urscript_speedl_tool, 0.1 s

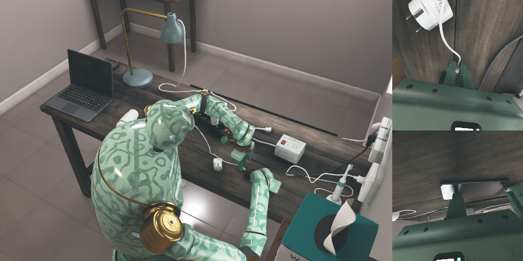R 284 1186 897, 29 81 52, -87 0 50, 0. L 182 1190 998, 4 100 -2, 64 0 77, 11. Base. Camera 2029, -1 70 72, 100 2 0

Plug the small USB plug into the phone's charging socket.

speedl(in_tool([0.000, 0.000, 0.000, 0.00, 0.00, 0.00]), a=5) # right
rq_move(255) # right
speedl(in_tool([-0.005, -0.001, 0.025, 0.03, -0.03, -0.04]), a=5) # left
rq_move(254) # left
set_base([0.000, 0.000, 0.00])
